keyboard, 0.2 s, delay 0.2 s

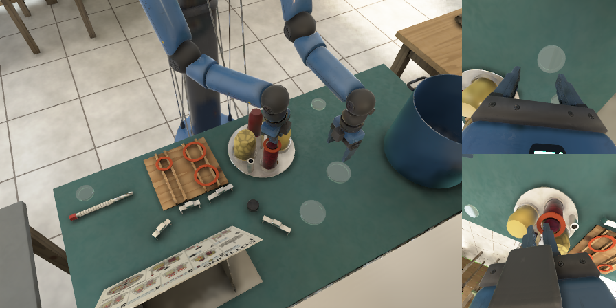R 143 859 639, 13 97 18, -54 22 -81, 19. L 356 900 621, 0 100 0, 43 0 -90, 72. Base. Camera 1013, 0 83 55, 100 0 0

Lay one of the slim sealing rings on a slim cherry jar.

R> a1 r4
